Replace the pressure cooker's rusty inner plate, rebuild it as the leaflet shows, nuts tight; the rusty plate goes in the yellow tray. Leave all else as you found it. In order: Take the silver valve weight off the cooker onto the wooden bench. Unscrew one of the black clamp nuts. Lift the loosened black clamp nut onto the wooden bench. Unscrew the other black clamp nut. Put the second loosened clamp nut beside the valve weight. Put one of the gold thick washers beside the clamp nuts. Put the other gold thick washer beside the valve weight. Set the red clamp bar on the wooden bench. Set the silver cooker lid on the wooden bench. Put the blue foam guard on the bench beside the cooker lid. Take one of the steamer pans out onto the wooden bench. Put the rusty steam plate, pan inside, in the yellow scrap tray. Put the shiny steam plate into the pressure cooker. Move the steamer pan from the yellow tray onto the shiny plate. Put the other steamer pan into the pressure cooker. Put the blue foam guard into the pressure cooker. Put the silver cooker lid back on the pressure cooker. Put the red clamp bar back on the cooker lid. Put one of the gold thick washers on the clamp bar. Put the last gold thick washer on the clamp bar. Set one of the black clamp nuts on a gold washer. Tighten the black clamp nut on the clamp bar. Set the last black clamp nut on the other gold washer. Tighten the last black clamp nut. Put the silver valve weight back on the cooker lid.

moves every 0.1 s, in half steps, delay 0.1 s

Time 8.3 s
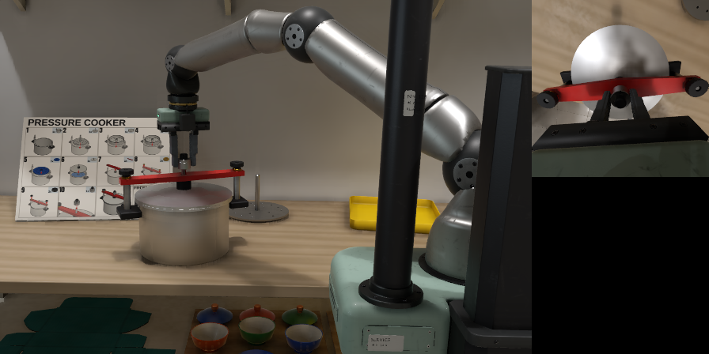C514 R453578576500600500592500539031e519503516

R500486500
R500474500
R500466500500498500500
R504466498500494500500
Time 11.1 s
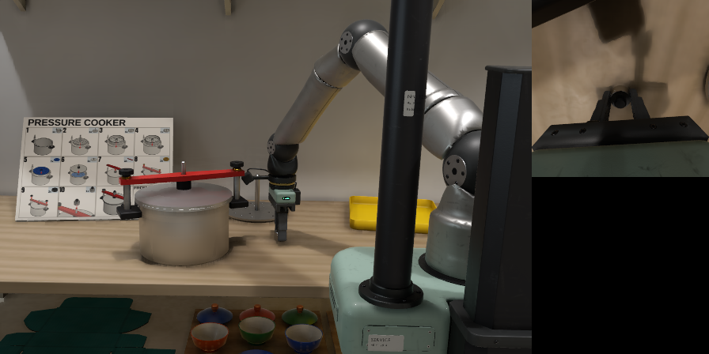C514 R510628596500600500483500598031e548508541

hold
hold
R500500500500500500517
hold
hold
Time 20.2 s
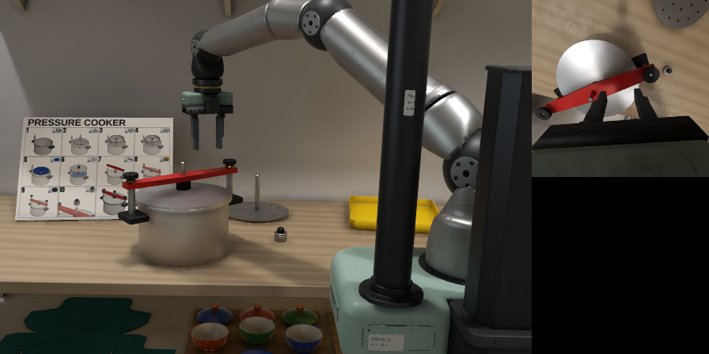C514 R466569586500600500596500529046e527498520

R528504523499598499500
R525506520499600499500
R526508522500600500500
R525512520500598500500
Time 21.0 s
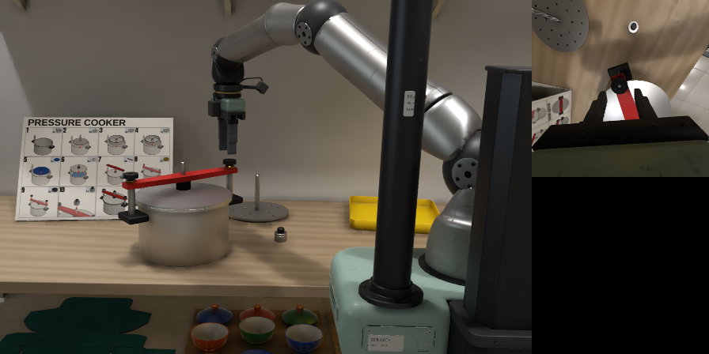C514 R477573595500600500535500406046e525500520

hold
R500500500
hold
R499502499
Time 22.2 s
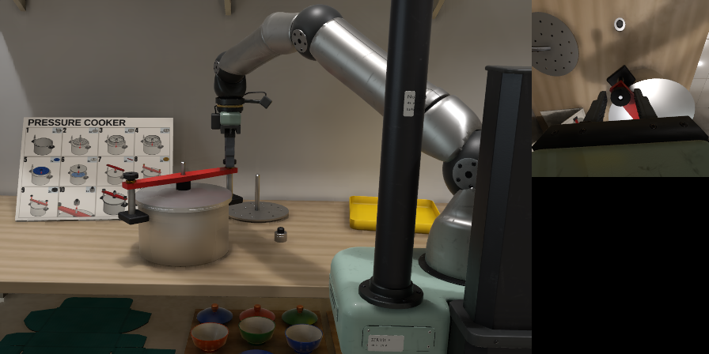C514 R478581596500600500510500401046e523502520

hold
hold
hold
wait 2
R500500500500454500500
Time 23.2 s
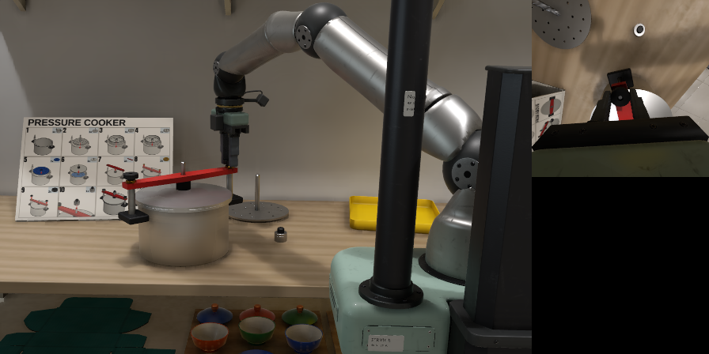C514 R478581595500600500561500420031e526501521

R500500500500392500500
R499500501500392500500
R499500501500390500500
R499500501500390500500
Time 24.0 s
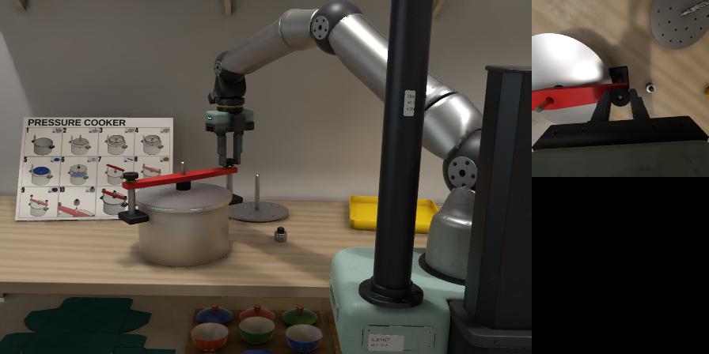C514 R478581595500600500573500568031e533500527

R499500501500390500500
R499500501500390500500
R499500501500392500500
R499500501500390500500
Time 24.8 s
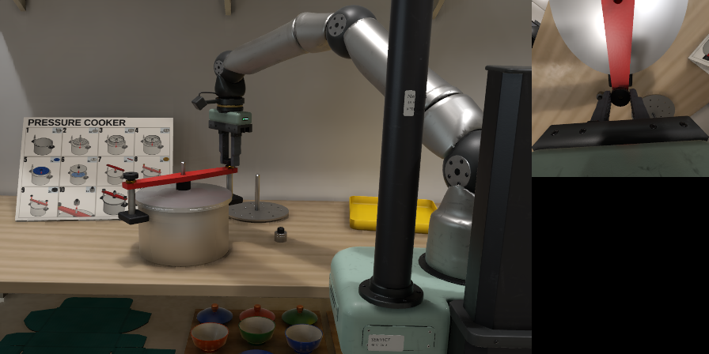C514 R478581596500600500425500566031e541502534

R500500500500392500500
R500500500500390500500
R500500500500398500500
R500500500500438500500
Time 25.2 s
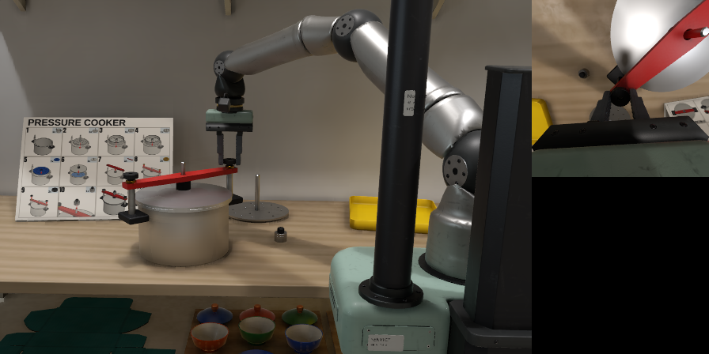C514 R478581596500600500401500489031e544503537

R500500500500478500500
hold
hold
R500500500500500500510
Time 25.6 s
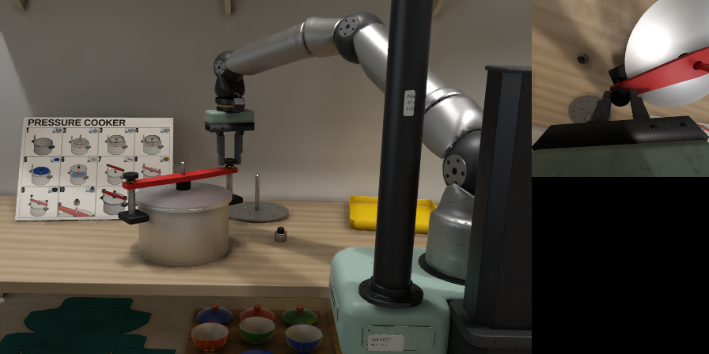C514 R478581596500600500408500461031e545504538

hold
hold
hold
R500500500500508500500
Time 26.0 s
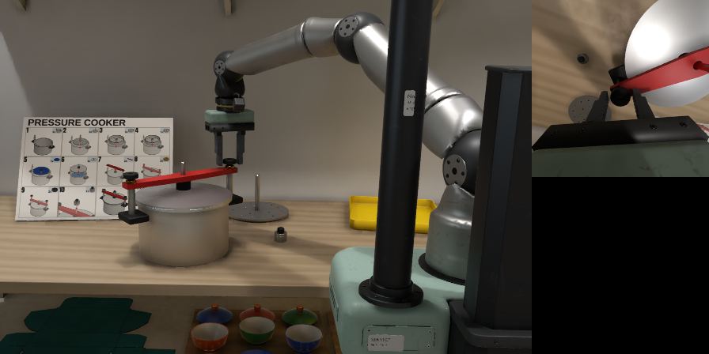C514 R478581596500600500408500461041e545504538

R500500500500550500500
R500500500500594500500
R499500499500612500500
R499500499500616500500
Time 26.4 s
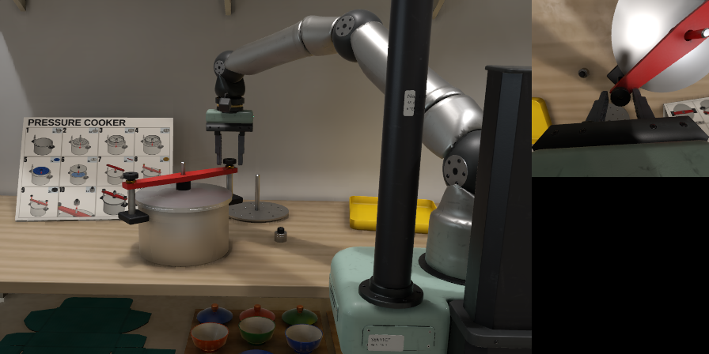C514 R478581596500600500400500508041e544503537

R500498500500618500500
R500498500500618500500
R500500500500616500500
R500502500500616500500
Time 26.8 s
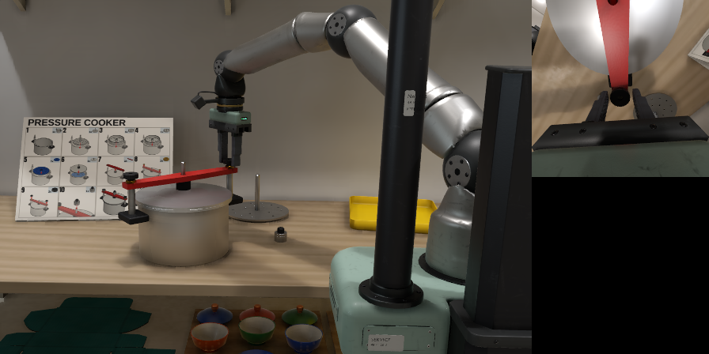C514 R478581596500600500444500583041e540501533

R500500500500616500500
R500498500500618500500
R500500500500618500500
R500500500500616500500
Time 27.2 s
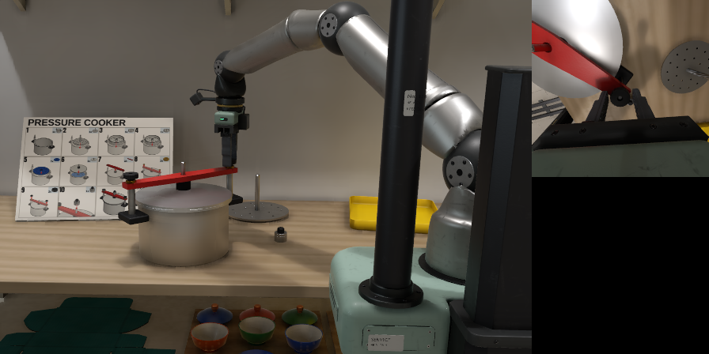C514 R478581596500600500530500595041e537500530

R500500500499616499500
R500500500500616500500
R500502500500616500500
R500500500500616500500
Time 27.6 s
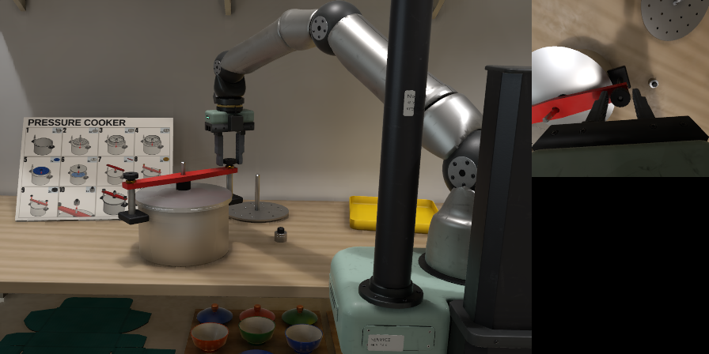C514 R478581596500600500593500537041e532500527

R500500500500616500500
R500500500500616500500e477504481
R500500500500618500500
R500500500500618500500
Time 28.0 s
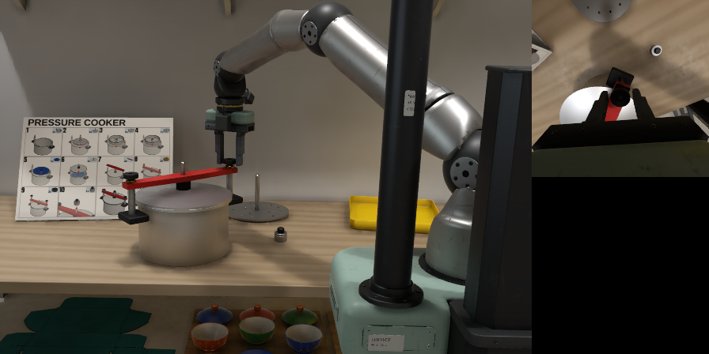C514 R478581596500600500587500451041e528501523

R500500500500616500500
R500500500500616500500
R500500500500616500500
R500500500500608500481
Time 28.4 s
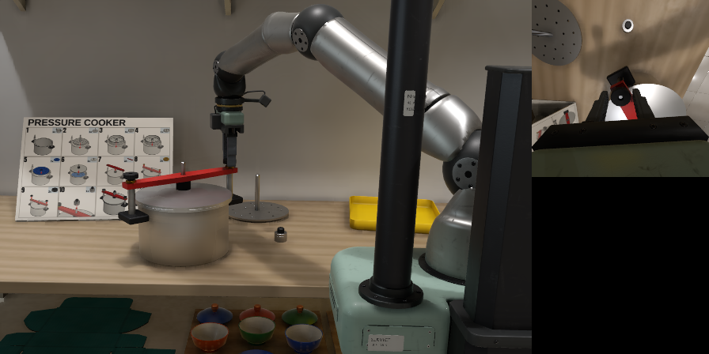C514 R478581596500600500516500401041e524502520

R500500500500568500500
hold
hold
R500500500500492500500
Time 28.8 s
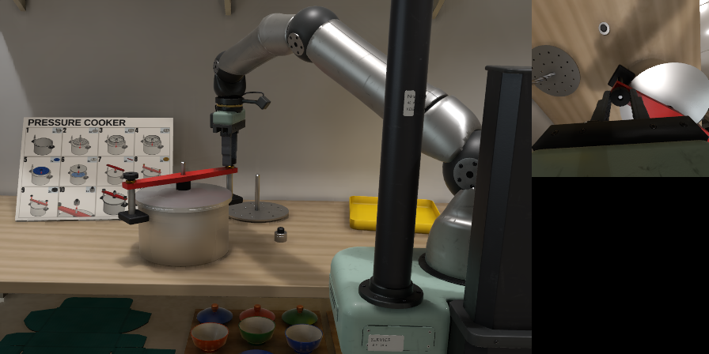C514 R478581596500600500475500403030e521503519

R500500500500450500500
R500500500501406501500
R500500500501386501500
R500500500500384500500
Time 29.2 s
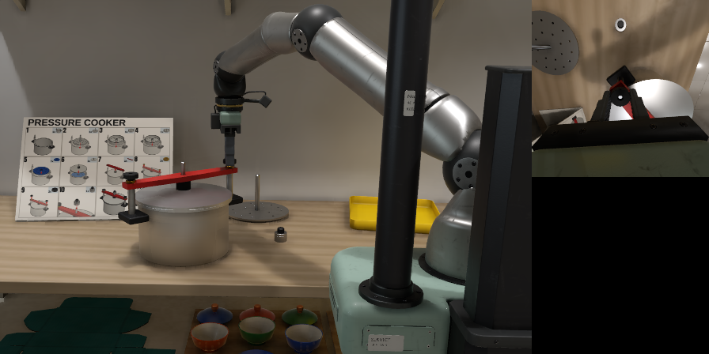C514 R478581595500600500523500403030e523502520

R500500500500384500500
R500500500501384501500
R501500501500382500500
R500500500500382500500
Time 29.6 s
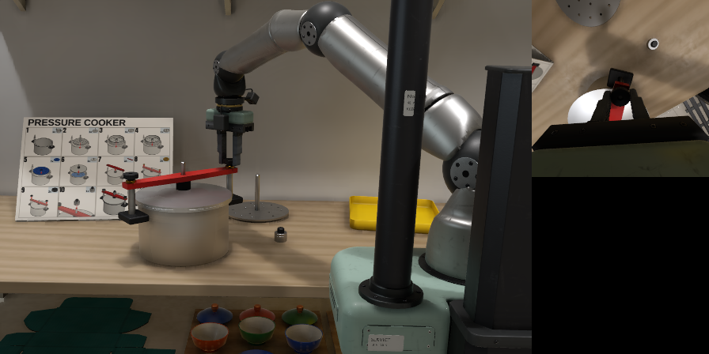C514 R478581595500600500590500457030e527501523

R499500501499384501500
R499500501500384500500
R499500501500384500500e515500511
R499500501500382500500
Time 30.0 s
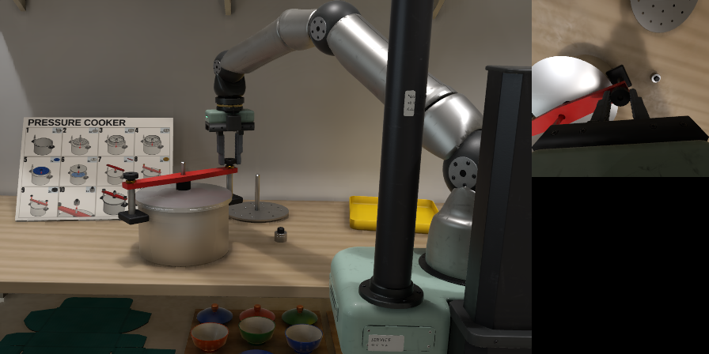C514 R478581595500600500590500543030e532500526

R499500501500382500500
R499500501500384500500
R499500501500384500500
R499500501500384500500
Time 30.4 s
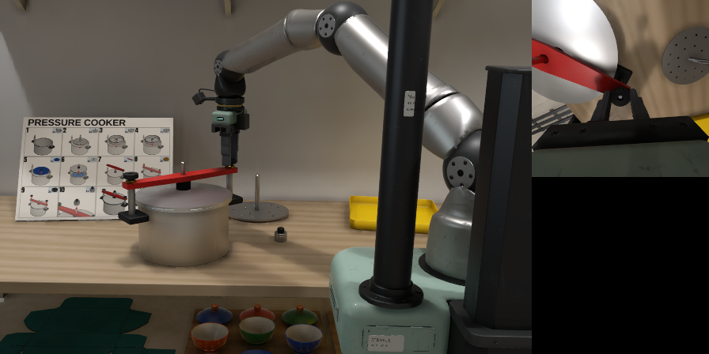C514 R478581595500600500523500597030e536500529

R499500501500384500500
R499500501500382500500
R500500500500382500500
R500500500500384500500
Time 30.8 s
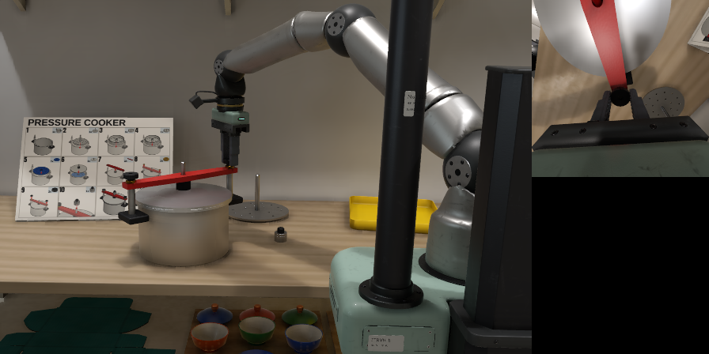C514 R478580596500600500438500579030e540501532

R500500500500384500500
R500500500500384500500
R500500500500382500500
R500500500500390500500
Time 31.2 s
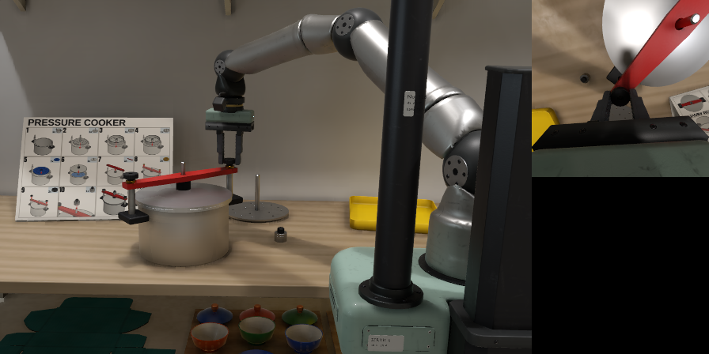C514 R478580596500600500400500502030e544503536

R500500500500434500500
R500500500500478500500
hold
hold
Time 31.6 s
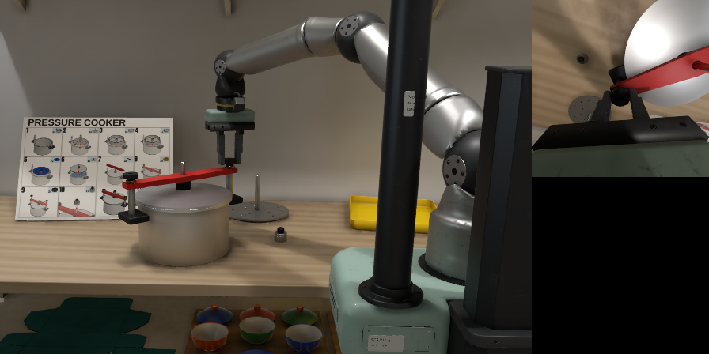C514 R478580596500600500408500462030e546504538

R500500500500500500510
hold
hold
hold
R500500500500508500500
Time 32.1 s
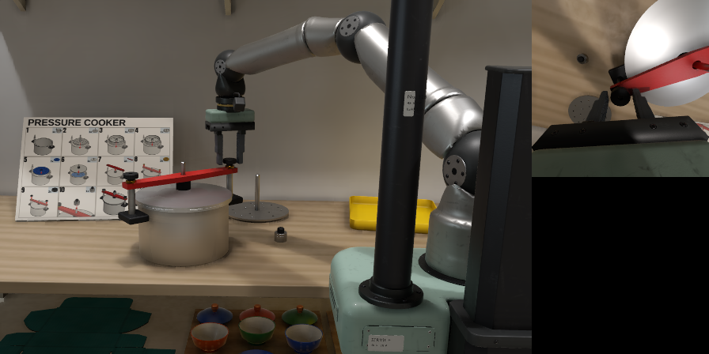C514 R478580596500600500408500462040e546504538

R500500500500550500500
R500500500500594500500
R500500500500612500500
R499500499500616500500
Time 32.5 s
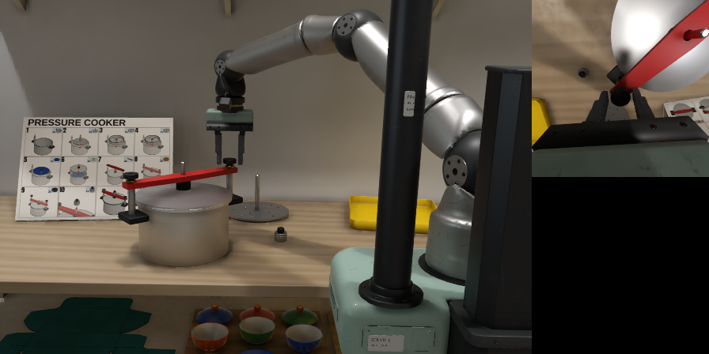C514 R478581596500600500400500509040e544503537

R500500500499616499500
R500500500499616499500
R500500500500618500500
R501500499500616500500
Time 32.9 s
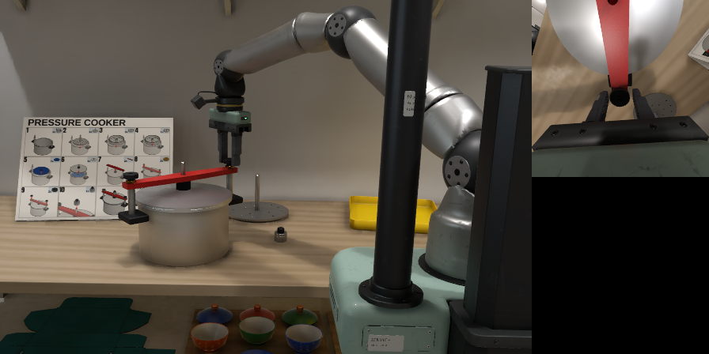C514 R478580596500600500444500583040e540502533

R500500500500616500500
R499500501500616500500
R500500500500616500500
R500500500500616500500
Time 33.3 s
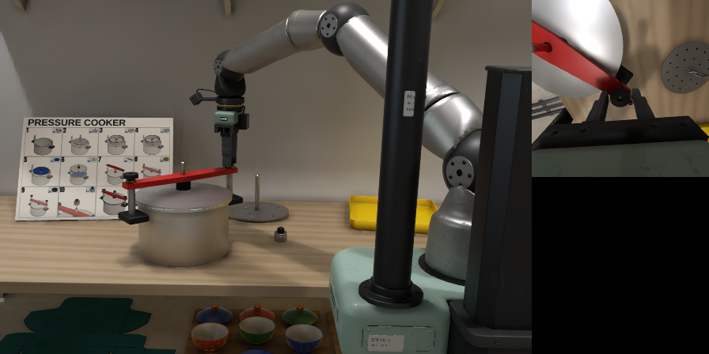C514 R478581596500600500529500596040e537500530

R500500500500618500500
R500500500500618500500e474500481
R500500500500616500500
R500500500500616500500
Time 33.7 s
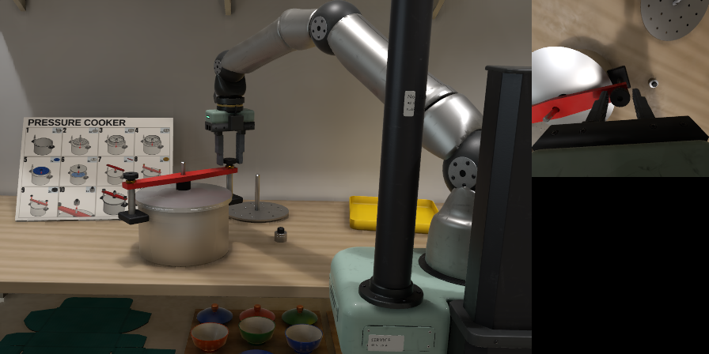C514 R478580596500600500593500537040e532500526

R500500500499616501500
R500500500500616500500
R500500500500616500500
R500500500500616500500
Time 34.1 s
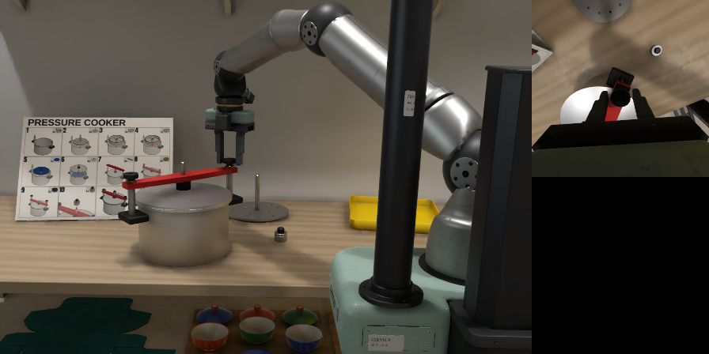C514 R478580596500600500587500451040e528501523

R501500501500618500500
R499500499500618500500
R499500499500616500500
R500500500500608500482
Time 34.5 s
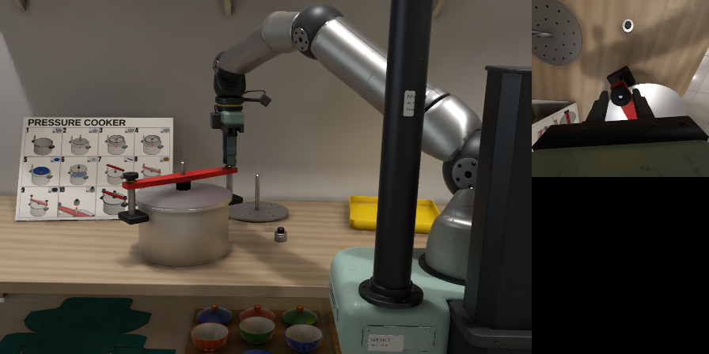C514 R478580596500600500516500401040e524502520

R500500500500566500500
R500500500500522500500
hold
R500500500500492500500
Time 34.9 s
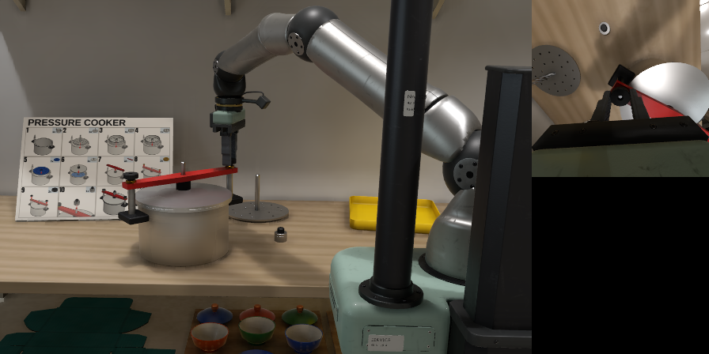C514 R478580596500600500475500403030e522503519

R500500500500450500500
R500500500500406500490
R501500501500388500500
R501500501500384500500
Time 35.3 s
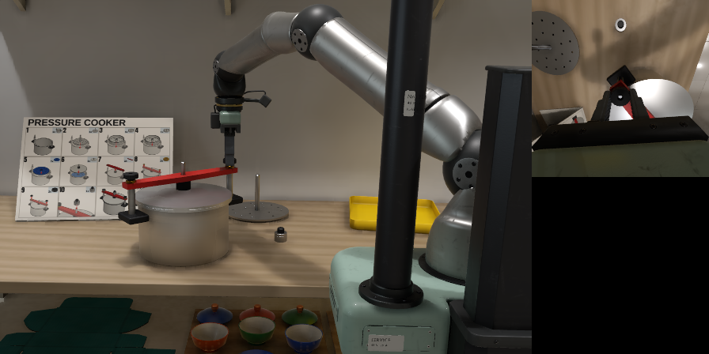C514 R478580595500600500523500403030e523502520

R501500501500382500500
R501500501500382500500
R501500501500384500500
R501500501500384500500
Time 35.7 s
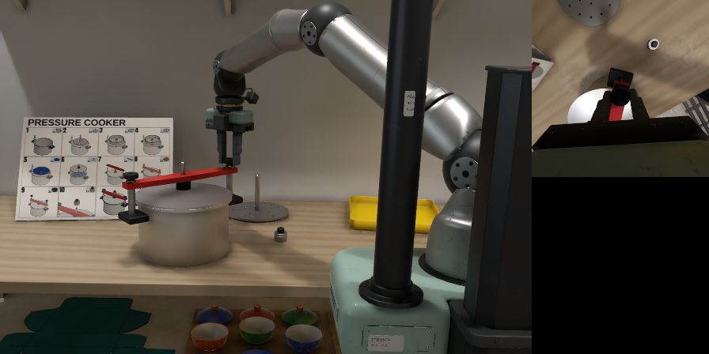C514 R478580595500600500590500457030e528501523

R500500503500384500500
R500500503500384500500e513500512
R500500503500382500500
R499500501500382500500
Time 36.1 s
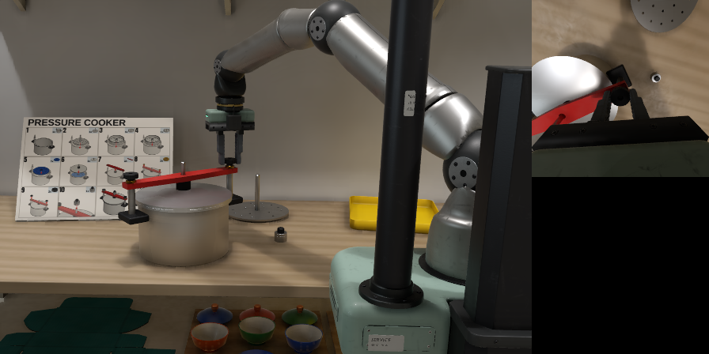C514 R478580595500600500590500543030e531500526

R499500501500384500500
R499500501500384500500
R499500501500382500500
R499500501500382500500
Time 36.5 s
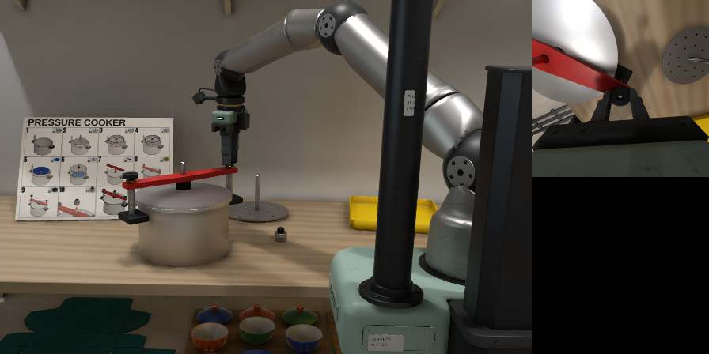C514 R478580595500600500523500597030e536500529

R499500501500384500500
R497500500500384500500
R497500500500384500500
R499500499500382500500
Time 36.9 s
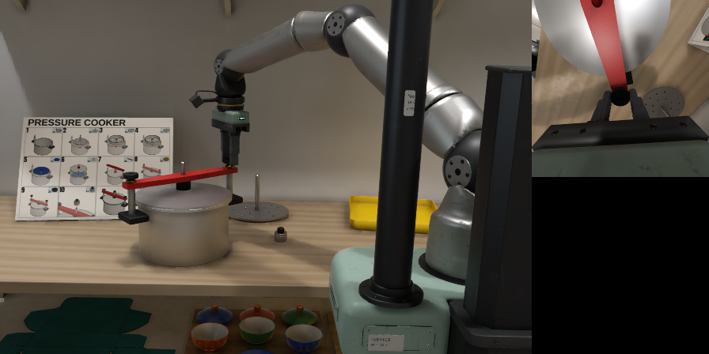C514 R478580596500600500439500579030e540501532

R499500499500382500500
R499500499500382500500
R499500499500384500500
R500500500500392500500
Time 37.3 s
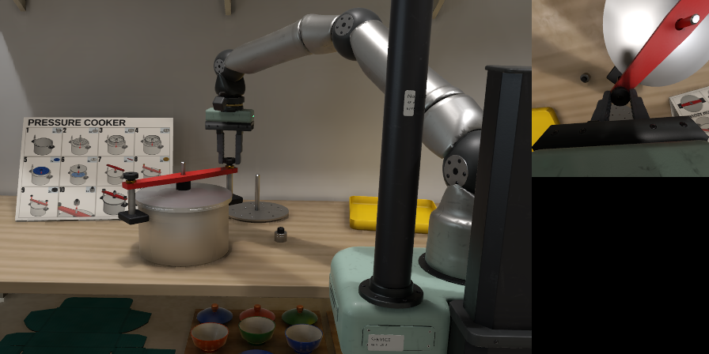C514 R478580596500600500400500502030e543503536

R500500500500432500500
R500500500500476500500
hold
hold
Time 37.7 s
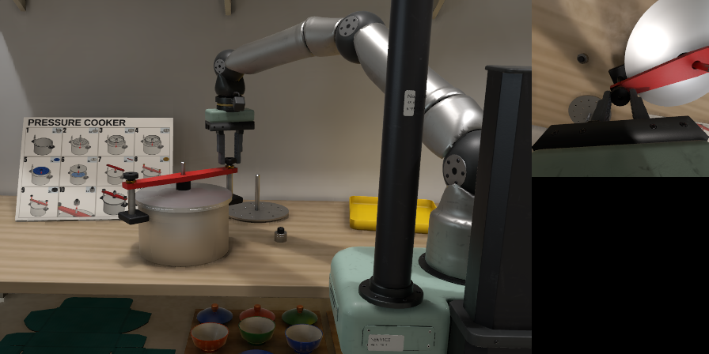C514 R478580596500600500408500461030e545504538

R500500500500500500510
hold
hold
hold
R501500499500510500500
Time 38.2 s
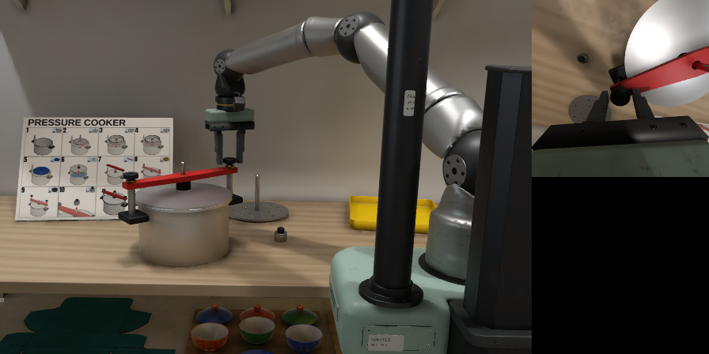C514 R478580596500600500408500461040e545504538

R501500499500550500500
R500500500500594500500
R499500501500614500500
R497500500500616500500
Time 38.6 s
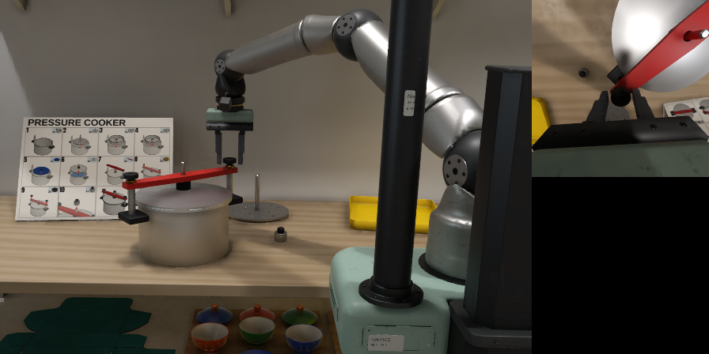C514 R478580596500600500400500509040e544503536

R500500500500616500500
R500500500500616500500
R500500500500616500500
R500500500500618500500
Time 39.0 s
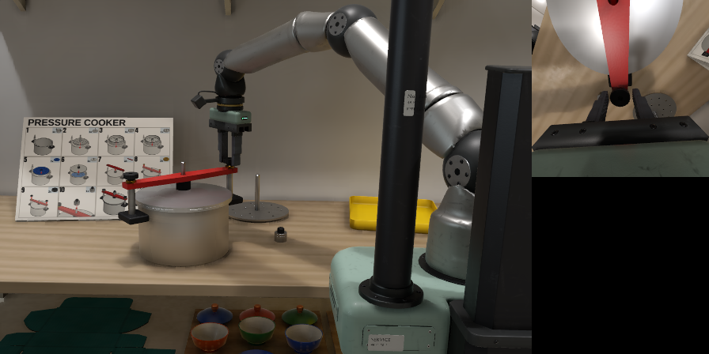C514 R478580596500600500444500583040e540501533

R500500500500616500500
R500498500500616500500
R500500500499616499500
R500500500499616499500
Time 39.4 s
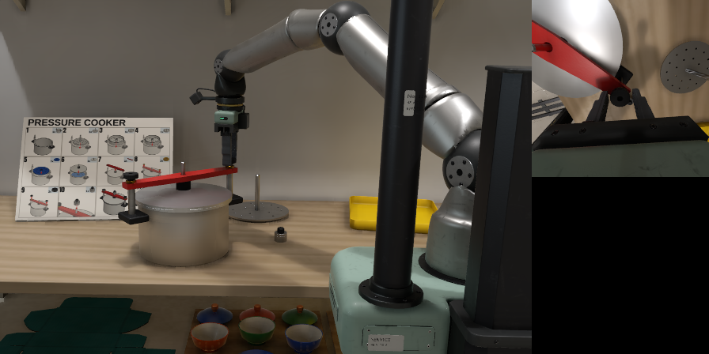C514 R478580596500600500530500596040e537500530

R500502500500618500500
R501500499500618500500
R501500499500616500500
R500500500500616500500e477502481
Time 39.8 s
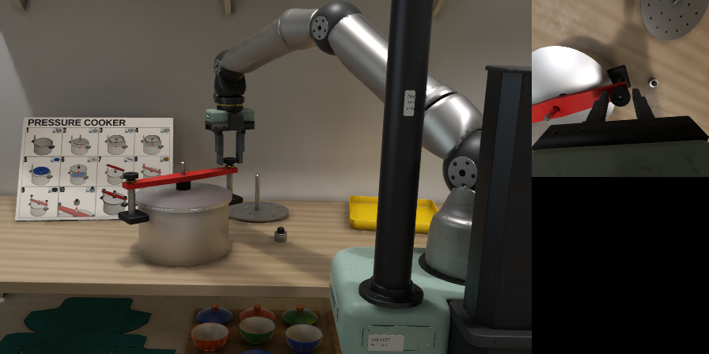C514 R478580596500600500593500537040e533500527

R500500500500616500500
R497500500500616500500
R499500501500616500500
R500500500500618500500
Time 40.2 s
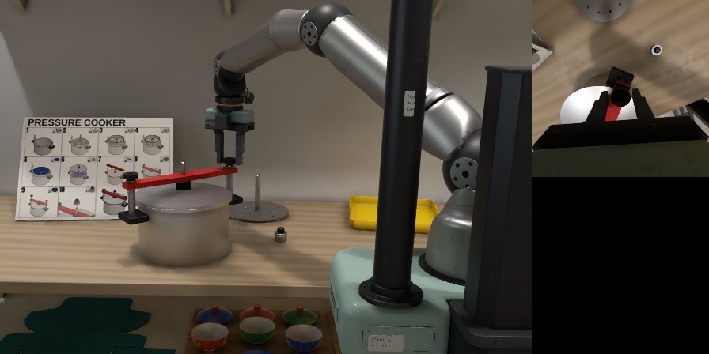C514 R478580596500600500587500451040e528501523

R501500499500616500500
R500500500500616500500
R500500500500618500500
R500500500500610500482
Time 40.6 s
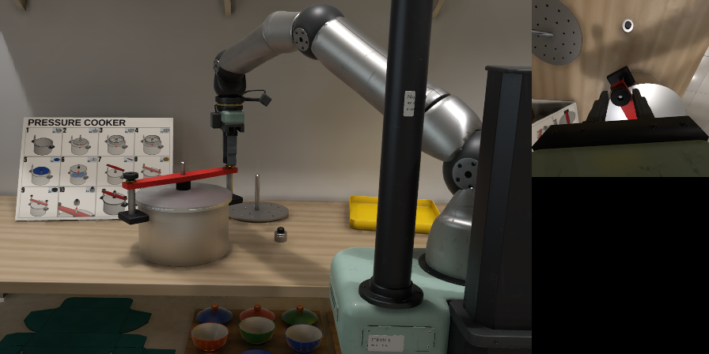C514 R478580596500600500516500401040e524502520

R500500500500566500500
R500500500500522500500
hold
R500500500500492500500
